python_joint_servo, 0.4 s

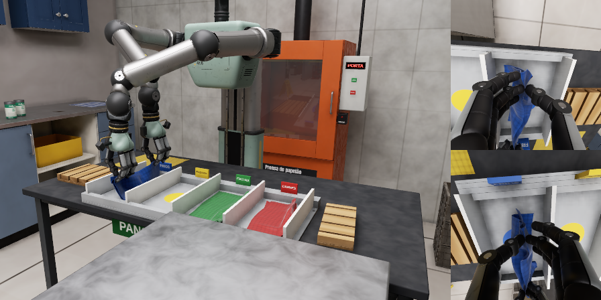R joints 98 4 -123 93 -54 8 79, 488 14 101, -1 5 -100, -15 99 6, 0, tips 0 -10 144, 23 18 147, 0 6 144, -23 18 147. L joints 90 -3 -126 47 -56 26 -114, 663 26 93, 2 -10 -100, 15 -98 10, 0, tips 0 8 144, 23 -18 147, 0 -10 144, -23 -18 147. Torso joints 818. Base. Camera 1359 950 460, -79 -56 -25, -58 81 1
right.servo_j([1.719, 0.077, -2.147, 1.615, -0.947, 0.136, 1.384])
right.gripper.move(0.000)
right.move_thumb(0.000, -0.010, 0.144)
right.move_index(0.023, 0.018, 0.147)
right.move_middle(0.000, 0.006, 0.144)
right.move_ring(-0.023, 0.018, 0.147)
left.servo_j([1.571, -0.046, -2.199, 0.813, -0.984, 0.452, -1.982])
left.gripper.move(0.000)
left.move_thumb(0.000, 0.008, 0.144)
left.move_index(0.023, -0.018, 0.147)
left.move_middle(0.000, -0.010, 0.144)
left.move_ring(-0.023, -0.018, 0.147)
torso.move(0.818)
base.move(0.000, 0.000, 0.000)

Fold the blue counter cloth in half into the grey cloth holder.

right.servo_j([1.702, 0.119, -2.124, 1.632, -0.894, 0.125, 1.364])
right.move_thumb(0.000, 0.003, 0.137)
right.move_middle(0.000, -0.011, 0.135)
right.move_ring(-0.023, 0.018, 0.146)
left.servo_j([1.586, -0.046, -2.204, 0.823, -1.004, 0.456, -1.982])
left.move_thumb(0.000, -0.006, 0.137)
left.move_index(0.023, -0.019, 0.147)
left.move_middle(0.000, 0.008, 0.136)
left.move_ring(-0.023, -0.019, 0.147)
